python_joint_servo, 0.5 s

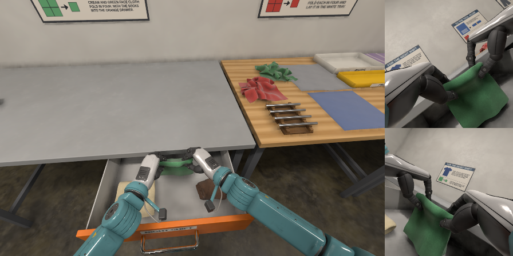R joints 18 26 -44 105 -22 -13 62, 502 -20 799, 48 56 -68, 69 23 68, 3, tips 17 34 125, 21 52 126, 6 52 127. L joints 6 18 -35 112 -38 -27 57, 503 65 799, 64 -28 -72, -71 14 -69, 3, tips 16 -34 125, 21 -53 126, 5 -51 127. Torso joints 250. Base. Head -6 46. Camera 172 -8 1305, 69 -7 -72, -10 -99 0
right.servo_j([0.307, 0.457, -0.763, 1.835, -0.381, -0.229, 1.087])
right.gripper.move(0.003)
right.move_thumb(0.017, 0.034, 0.125)
right.move_index(0.021, 0.052, 0.126)
right.move_middle(0.006, 0.052, 0.127)
left.servo_j([0.109, 0.314, -0.607, 1.955, -0.665, -0.469, 1.001])
left.gripper.move(0.003)
left.move_thumb(0.016, -0.034, 0.125)
left.move_index(0.021, -0.053, 0.126)
left.move_middle(0.005, -0.051, 0.127)
torso.move(0.250)
base.move(0.000, 0.000, 0.000)
head.move(-0.101, 0.799)

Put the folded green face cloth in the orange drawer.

right.servo_j([0.294, 0.436, -0.756, 1.794, -0.391, -0.211, 1.081])
right.gripper.move(0.000)
right.move_thumb(0.021, 0.074, 0.103)
right.move_index(0.018, 0.023, 0.110)
right.move_middle(0.005, 0.035, 0.117)
left.servo_j([0.101, 0.304, -0.602, 1.919, -0.669, -0.450, 1.009])
left.gripper.move(0.000)
left.move_thumb(0.021, -0.077, 0.103)
left.move_index(0.018, -0.024, 0.111)
left.move_middle(0.006, -0.034, 0.117)
head.move(-0.102, 0.801)
